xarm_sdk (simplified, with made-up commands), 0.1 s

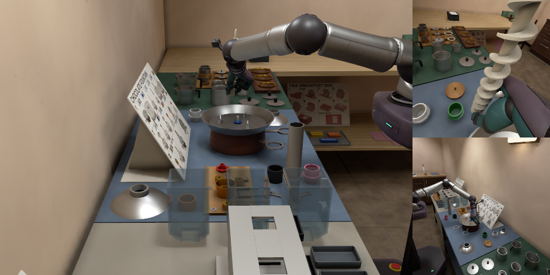R 552 -388 156, 31 -31 -90, -71 -70 -1, 19, tips 15 27 124, 24 61 126, 7 62 125, -11 43 55, -22 42 51. Base. Camera 658 1208 642, 0 -92 -39, -100 1 -1
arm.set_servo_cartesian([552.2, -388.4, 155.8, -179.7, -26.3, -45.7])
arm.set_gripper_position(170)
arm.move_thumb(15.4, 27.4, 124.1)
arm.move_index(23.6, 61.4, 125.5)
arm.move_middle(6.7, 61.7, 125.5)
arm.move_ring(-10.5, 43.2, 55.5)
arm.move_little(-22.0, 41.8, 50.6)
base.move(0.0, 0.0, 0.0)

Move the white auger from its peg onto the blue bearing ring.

arm.set_servo_cartesian([544.8, -316.9, 168.0, -179.8, -26.0, -45.8])
arm.set_gripper_position(40)
arm.move_thumb(17.2, 43.8, 119.3)
arm.move_index(22.1, 52.7, 122.7)
arm.move_middle(6.0, 54.1, 122.0)
arm.move_ring(-10.8, 43.5, 55.3)
arm.move_little(-21.4, 41.3, 51.4)
base.move(-0.1, -0.2, 0.0)
